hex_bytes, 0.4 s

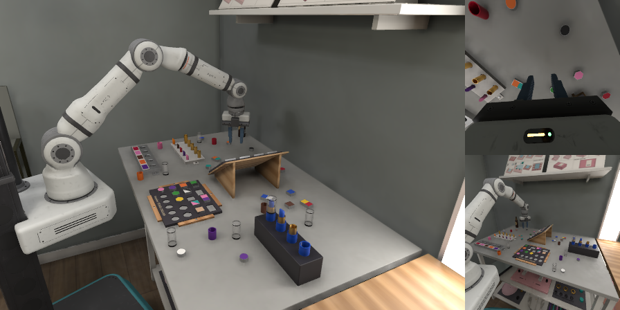R 18 483 1264, 1 100 7, 99 1 -14, 36. Base. Camera 567, 0 40 92, 100 -1 0

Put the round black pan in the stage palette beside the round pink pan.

B3EA2A91D80988D78AAD3800800800
